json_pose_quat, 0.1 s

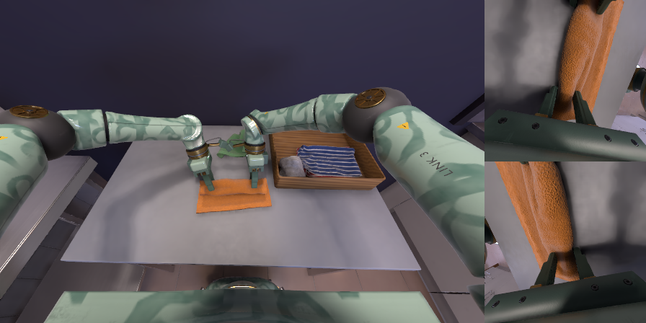R 461 -41 823, -41 -1 -91, 91 7 -41, 33. L 450 112 823, -38 -23 -89, -91 -8 41, 31. Base. Head 0 52. Camera 153 0 1336, 62 0 -79, 0 -100 0
{"right": {"position": [0.461, -0.041, 0.823], "rotation": [0.153, -0.664, -0.717, 0.146], "gripper": 0.033}, "left": {"position": [0.450, 0.112, 0.823], "rotation": [0.219, 0.732, -0.642, -0.070], "gripper": 0.031}, "base": [0.000, 0.000, 0.000], "head": [0.000, 0.908]}

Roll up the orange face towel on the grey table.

{"right": {"position": [0.458, -0.042, 0.822], "rotation": [0.160, -0.663, -0.715, 0.152], "gripper": 0.025}, "left": {"position": [0.445, 0.112, 0.822], "rotation": [0.226, 0.730, -0.641, -0.073], "gripper": 0.025}, "head": [0.002, 0.907]}
